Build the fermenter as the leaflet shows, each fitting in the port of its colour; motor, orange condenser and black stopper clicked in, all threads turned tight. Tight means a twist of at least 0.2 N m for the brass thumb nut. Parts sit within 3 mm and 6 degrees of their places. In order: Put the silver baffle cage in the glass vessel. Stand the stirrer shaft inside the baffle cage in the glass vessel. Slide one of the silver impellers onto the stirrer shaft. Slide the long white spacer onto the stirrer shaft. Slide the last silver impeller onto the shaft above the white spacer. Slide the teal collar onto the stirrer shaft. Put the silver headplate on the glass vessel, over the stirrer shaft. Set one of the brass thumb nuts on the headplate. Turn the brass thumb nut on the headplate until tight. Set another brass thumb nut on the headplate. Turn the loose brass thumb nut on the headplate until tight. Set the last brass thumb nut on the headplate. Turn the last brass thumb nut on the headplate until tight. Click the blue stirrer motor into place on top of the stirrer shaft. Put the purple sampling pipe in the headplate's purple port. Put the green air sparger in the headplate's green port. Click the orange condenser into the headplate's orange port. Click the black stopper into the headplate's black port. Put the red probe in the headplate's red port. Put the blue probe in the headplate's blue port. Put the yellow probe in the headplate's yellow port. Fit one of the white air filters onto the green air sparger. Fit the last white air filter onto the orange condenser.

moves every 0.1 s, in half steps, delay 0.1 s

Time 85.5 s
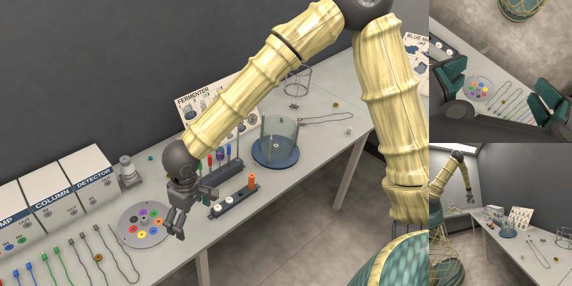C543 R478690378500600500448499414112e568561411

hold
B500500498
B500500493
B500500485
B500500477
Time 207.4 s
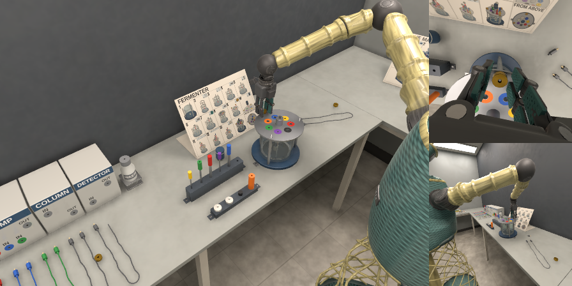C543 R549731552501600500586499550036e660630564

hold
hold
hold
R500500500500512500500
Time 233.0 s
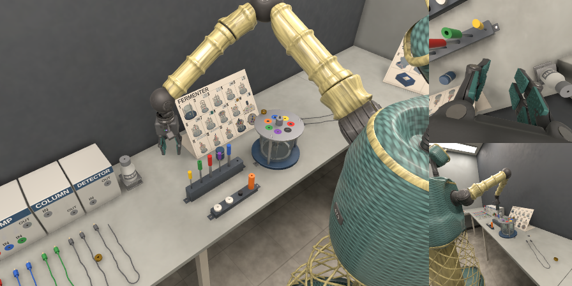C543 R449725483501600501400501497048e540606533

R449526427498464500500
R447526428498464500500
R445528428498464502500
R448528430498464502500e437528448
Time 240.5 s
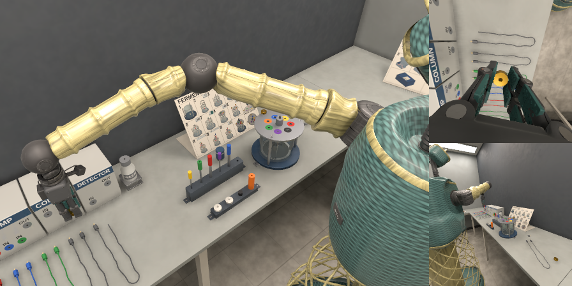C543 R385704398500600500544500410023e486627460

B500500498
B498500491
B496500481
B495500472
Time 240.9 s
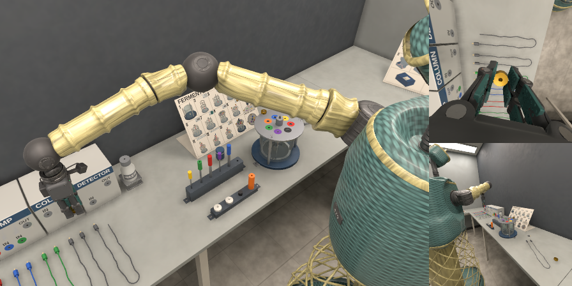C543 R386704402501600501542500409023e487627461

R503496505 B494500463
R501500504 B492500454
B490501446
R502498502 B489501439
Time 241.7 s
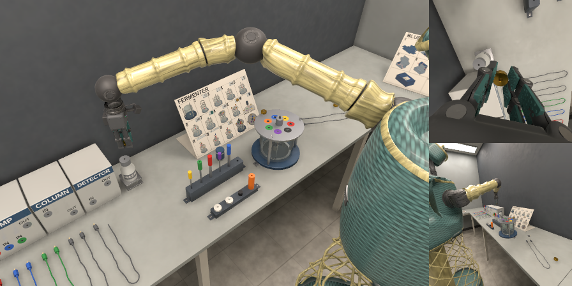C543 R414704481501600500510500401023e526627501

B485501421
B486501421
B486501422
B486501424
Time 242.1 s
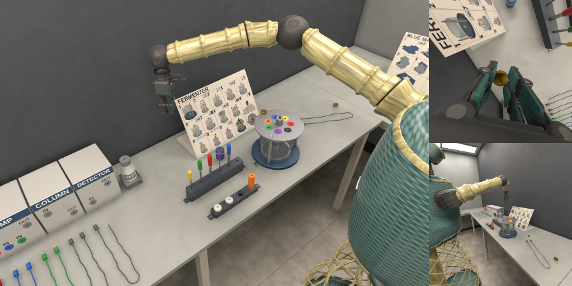C543 R451704529500600500486500401023e563627522

B487501428
B488501433
B489501439
R497500497 B490501445
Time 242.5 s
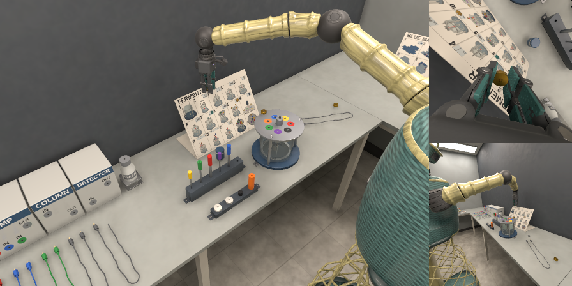C543 R492704564500600500465500406023e602627533

B491501453
B493501461
R497500497 B495501470
R495500497 B497501479
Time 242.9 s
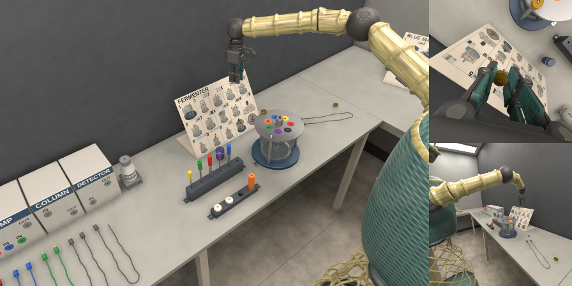C543 R521704581500600500452500412023e628627536

B498500489
R493500497
hold
hold
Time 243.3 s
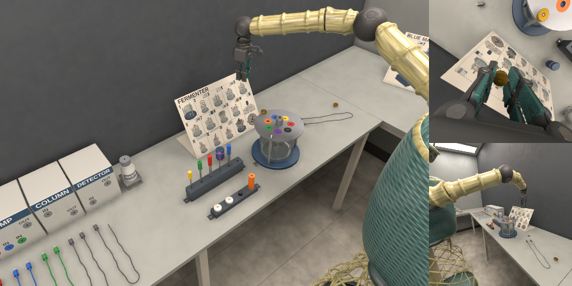C543 R527704583500600500450500413023e635627535

R502498502
hold
hold
hold
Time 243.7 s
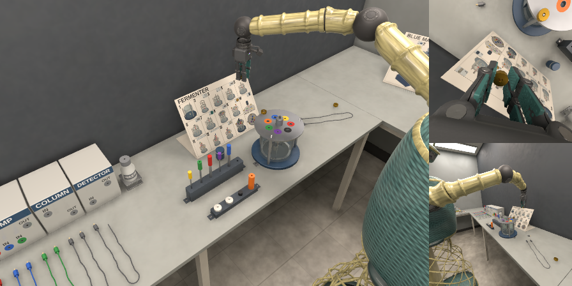C543 R527704584500600500450500413023e635627535

R507500494500492500500
R516502488500484500500
R525504482500474500500
R530506479500468500500
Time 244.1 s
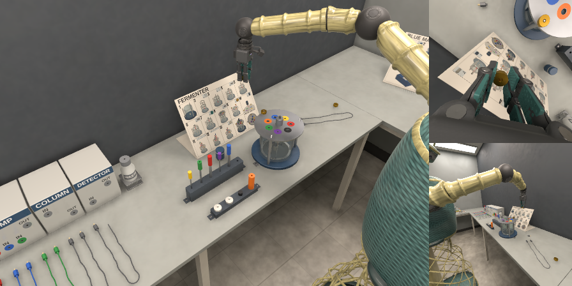C543 R529704582500600500457500409023e637626536

R532508477500466500500
R533508474498464500500e542496515
R533508474498462500500e540500516
R533506474500462500500e542498513
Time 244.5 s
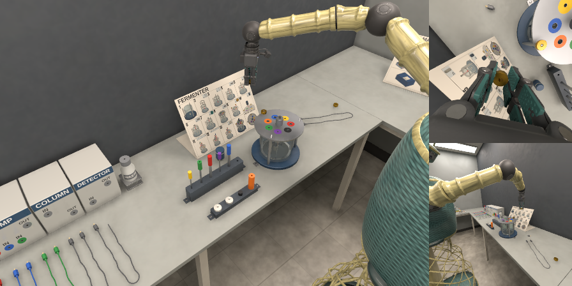C543 R536706577500600500483500401023e646624539

R533506474500464498500e539500512
R533506474498464498500
R533508474498462500500
R533508474500462500500
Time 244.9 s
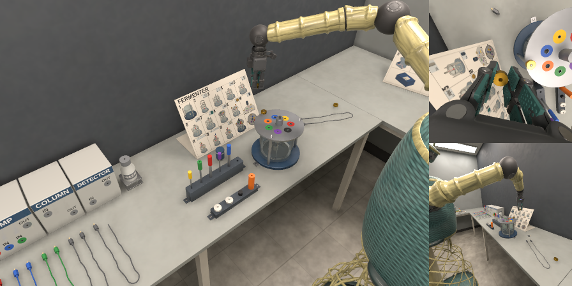C543 R544708571500600500512500401023e655624541

R533508474500464500500
R533508474498464498500e537504508
R533508474498464498500e537510510
R533508474500462500500e537506508
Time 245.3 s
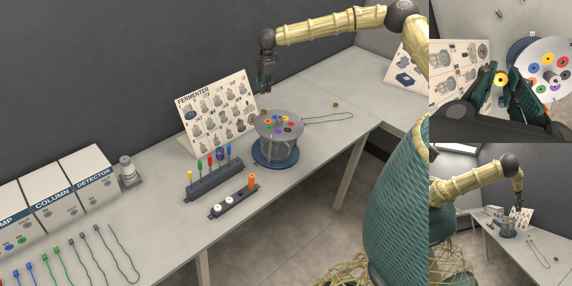C543 R551710565500600500540500408023e664623543

R533508474500462500500e536504506
R533508474500464500500e534504507
R533508474498464500500e536504506
R533508474498462500500e534504505
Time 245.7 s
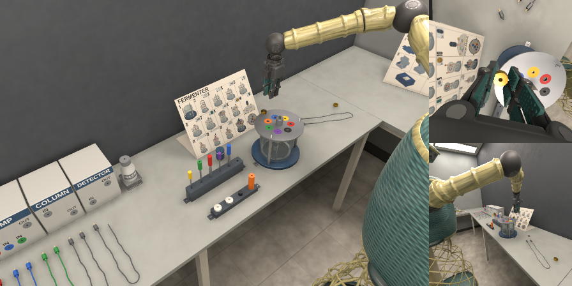C543 R558712560500600501564500423023e672624544

R534508476500464498500e534506505
R533506474500464498500e534508505
R533506474500464500500
R533508474500462500500
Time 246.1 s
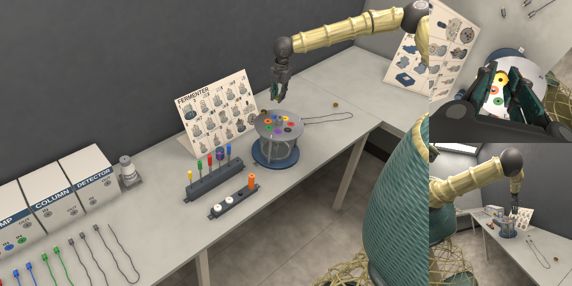C543 R566714554500600500583500444023e680625545

R533508474498462500500
R533508474498464498500
R533508474500464498500e531510503
R533508474500464500500e533512503
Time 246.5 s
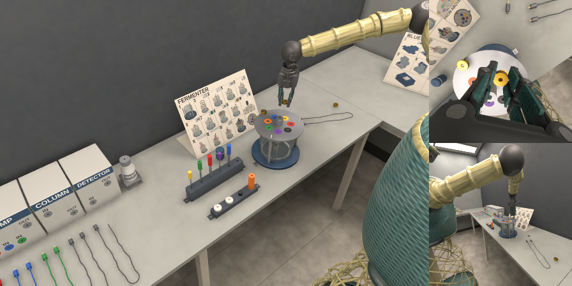C543 R573716549500600500595500470023e687626546

R533508474500464500500e533510501
R531506475500462500500e533508501
R531506475498462500500e533510501
R533508474498464498500e529508500
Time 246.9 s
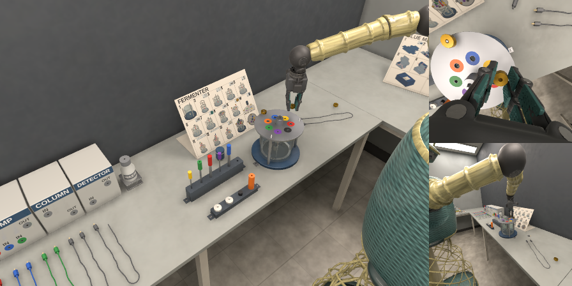C543 R580718543500600500600500499023e695628546

R531508475500466498500e529506500
R528506478500468500500e524506499
R520504481500474500500e522504499
R516502488500482500500
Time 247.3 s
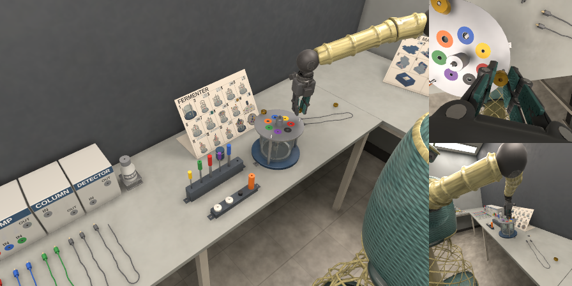C543 R587720538500600500597500524023e701630546

R507502494
R502500498
hold
hold
R500518502
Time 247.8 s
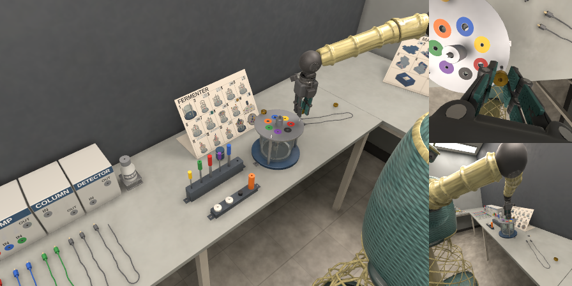C543 R588720537500600500596500529023e703630546

R501536506
R501536506
R500528502
R500522498e499518504
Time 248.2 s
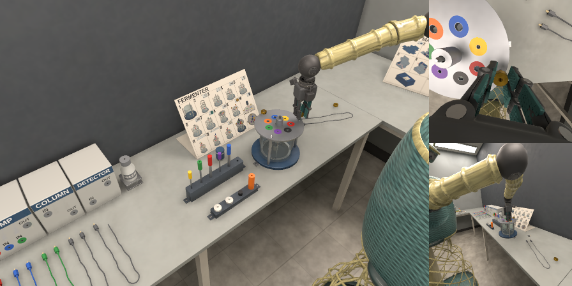C543 R589726538500600500596500529023e702632546

R500520498e499518504
R500512498e494506501
R500504498
hold
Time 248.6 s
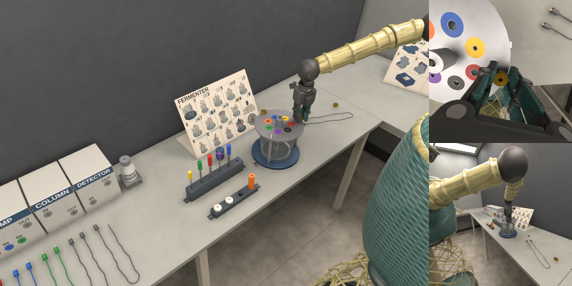C543 R589730538500600500596500529023e702635547

hold
R500502498500542500500
R500502498500584500500e496494499
R500502498500598500500
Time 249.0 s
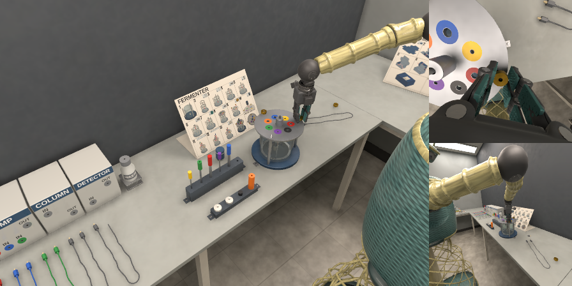C543 R589730538500600500600500508023e702634547

R500502498500600500500e498494498
R500502498500602498500
R500502498500602500500e498492498
R500502498500600500500
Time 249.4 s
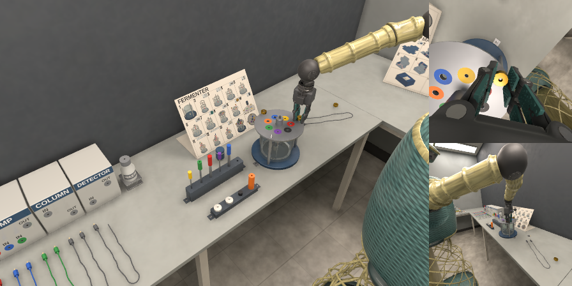C543 R589730538500600500577500437023e701632546

R500500498500600498500e496494499
R500500498500600498500
R500500498500600500500e493490497
R500500498500600500500
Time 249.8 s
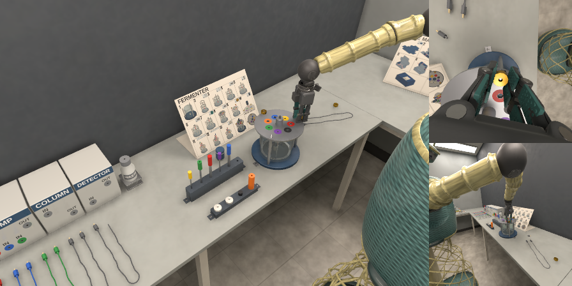C543 R589730538500600500512500401022e700630546

R500500498500600500500e493488497
R500500498500600498500e491492498
R500500498500600500500
R500500498500600500500e495488497
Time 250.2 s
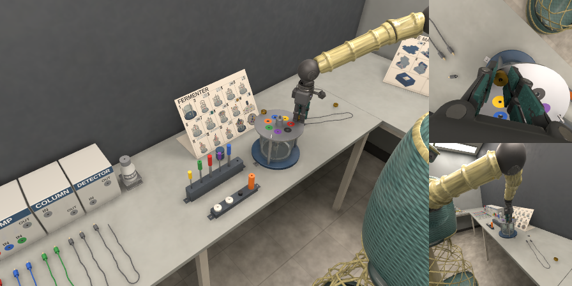C543 R589730538500600500440500420022e699627545

R500500498500600500500
R500500498500600500500e493486495
R500500498500600498500e493490497
R500500498500600500500
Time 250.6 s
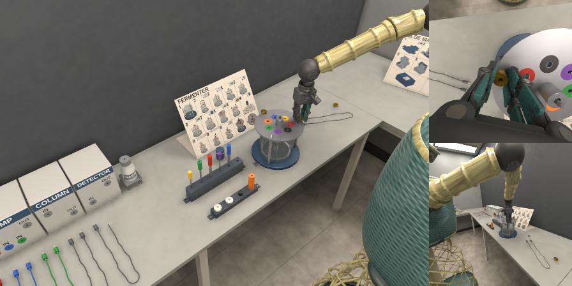C543 R589730538500600500401500484022e698624544

R500500498500600500500e493486495
R500500500500592498500
R500500500500558500500
hold
